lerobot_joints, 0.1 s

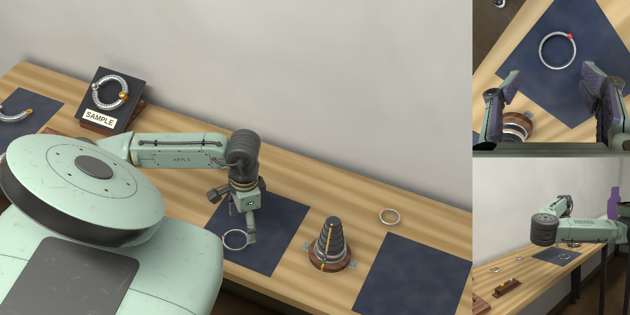R joints -50 95 74 129 -104 -99 -27, 570 -95 895, 0 0 -100, 81 59 0, 80. Torso joints 619. Base. Camera -472 -446 2246, 66 23 -72, 31 -95 -2
{"j1.pos": -49.6, "j2.pos": 94.9, "j3.pos": 74.3, "j4.pos": 129.5, "j5.pos": -103.7, "j6.pos": -98.8, "j7.pos": -27.4, "grip.pos": 66, "t1.pos": 618.5, "forward.pos": 0.0, "left.pos": 0.0, "turn_left.pos": 0.0}

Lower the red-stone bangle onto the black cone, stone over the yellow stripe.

{"j1.pos": -53.1, "j2.pos": 92.4, "j3.pos": 76.5, "j4.pos": 131.6, "j5.pos": -100.7, "j6.pos": -98.3, "j7.pos": -19.8, "grip.pos": 66, "t1.pos": 618.7, "forward.pos": 0.0, "left.pos": 0.2, "turn_left.pos": 0.0}
